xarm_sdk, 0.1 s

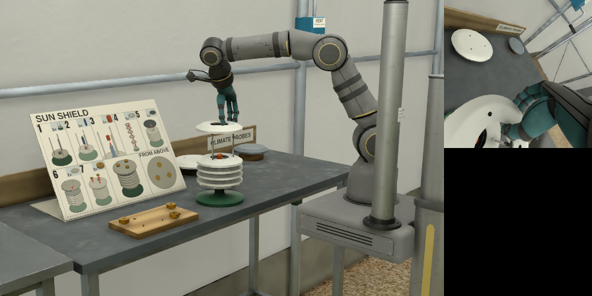R 441 168 1063, -13 14 -98, 25 -95 -16, 35, tips 13 16 105, 20 63 105, 6 63 105. Base. Camera -687 1350 1355, 68 -70 -22, -72 -70 0
arm.set_servo_cartesian([440.6, 167.5, 1063.0, -170.6, 4.9, 15.6])
arm.set_gripper_position(365)
arm.move_thumb(13.1, 16.2, 104.6)
arm.move_index(19.6, 63.4, 105.0)
arm.move_middle(5.5, 63.4, 104.8)
base.move(0.0, 0.0, 0.0)

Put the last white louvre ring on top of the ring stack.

arm.set_servo_cartesian([440.9, 169.2, 1056.6, -170.2, 5.2, 16.6])
arm.set_gripper_position(207)
arm.move_thumb(12.9, 24.0, 103.4)
arm.move_index(19.1, 59.9, 105.2)
arm.move_middle(5.5, 59.5, 103.9)
base.move(0.1, -0.1, 0.0)
